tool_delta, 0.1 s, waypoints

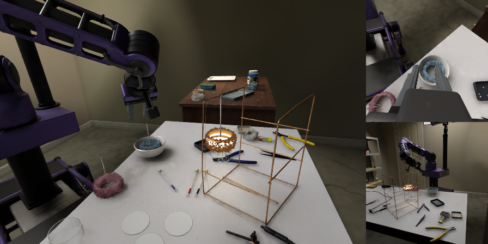R -146 194 543, -27 73 63, 92 -1 40, 30. Camera 365, -3 38 92, 100 7 0

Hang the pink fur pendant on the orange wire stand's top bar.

R454458464513500486500
